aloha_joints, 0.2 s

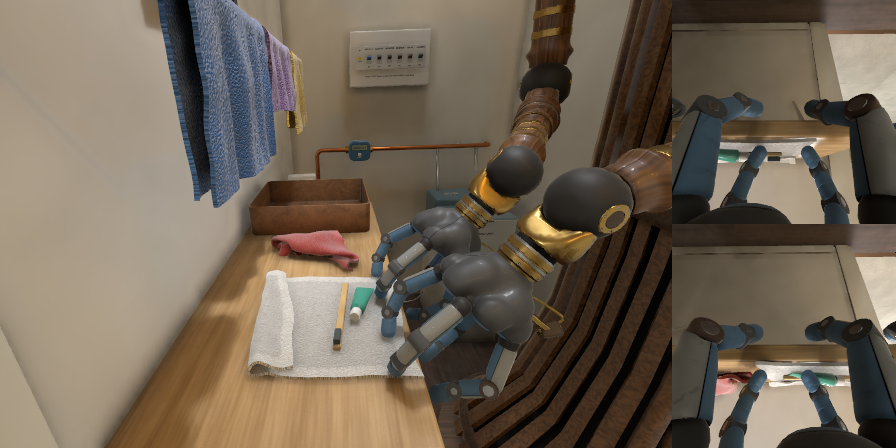R joints -36 -8 -22 86 -42 -60 27, 443 92 858, 64 0 -76, 54 71 46, 79, tips 0 -49 179, 50 0 179, 0 49 179, -49 0 179. L joints 8 -31 -1 104 8 -33 -58, 442 264 858, 64 0 -77, -55 71 -45, 79, tips 0 49 179, 50 0 179, 0 -49 179, -50 0 179. Torso joints 668. Base. Camera 534 632 1202, 3 -93 -36, -100 -2 -3
[0.144, -0.549, -0.011, 1.807, 0.145, -0.572, -1.014, 0.40, 0.000, 0.049, 0.179, 0.050, 0.000, 0.179, 0.000, -0.049, 0.179, -0.050, 0.000, 0.179, -0.621, -0.146, -0.376, 1.505, -0.730, -1.055, 0.466, 0.41, 0.000, -0.049, 0.179, 0.050, 0.000, 0.179, 0.000, 0.049, 0.179, -0.049, 0.000, 0.179, 0.668, 0.000, 0.000, 0.000]

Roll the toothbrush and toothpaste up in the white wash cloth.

[0.139, -0.551, -0.008, 1.794, 0.149, -0.549, -1.016, 0.40, 0.000, 0.049, 0.179, 0.049, 0.000, 0.179, 0.000, -0.049, 0.179, -0.049, 0.000, 0.179, -0.621, -0.146, -0.378, 1.498, -0.731, -1.051, 0.472, 0.41, 0.000, -0.050, 0.179, 0.050, 0.000, 0.178, 0.000, 0.049, 0.179, -0.049, 0.000, 0.179, 0.668, 0.000, 0.000, 0.000]
